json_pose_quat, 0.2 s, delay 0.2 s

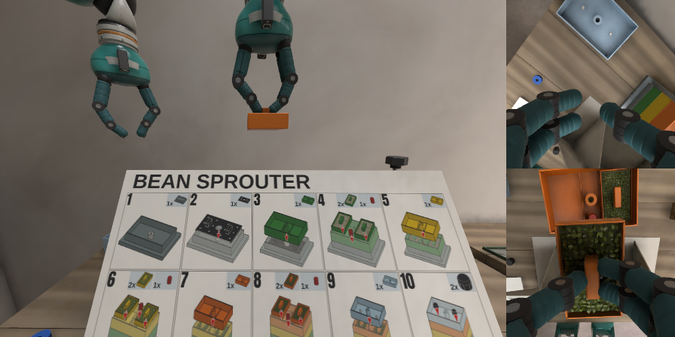R 504 1 358, 0 -1 -100, 10 -100 1, 7, tips 0 -11 145, 12 13 146, -12 13 146. L 545 271 322, 0 -1 -100, 66 -75 0, 15, tips 0 17 146, 12 -15 147, -12 -15 146. Base. Camera 201 5 312, 98 5 -20, 5 -100 0
{"right": {"position": [0.504, 0.001, 0.358], "rotation": [0.005, 0.999, 0.049, 0.000], "gripper": 0.007, "thumb": [0.000, -0.011, 0.145], "index": [0.012, 0.013, 0.146], "middle": [-0.012, 0.013, 0.146]}, "left": {"position": [0.545, 0.271, 0.322], "rotation": [0.003, 0.936, 0.352, -0.002], "gripper": 0.015, "thumb": [0.000, 0.017, 0.146], "index": [0.012, -0.015, 0.147], "middle": [-0.012, -0.015, 0.146]}, "base": [0.000, 0.000, 0.000]}

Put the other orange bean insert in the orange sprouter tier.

{"right": {"position": [0.503, 0.000, 0.359], "rotation": [0.004, 0.999, 0.049, 0.001], "gripper": 0.000, "thumb": [0.000, 0.002, 0.139], "index": [0.012, 0.003, 0.143], "middle": [-0.012, 0.002, 0.143]}, "left": {"position": [0.544, 0.271, 0.322], "rotation": [0.002, 0.936, 0.352, -0.002], "thumb": [0.000, 0.016, 0.145], "index": [0.012, -0.015, 0.146], "middle": [-0.012, -0.014, 0.146]}, "base": [0.003, -0.001, 0.037]}
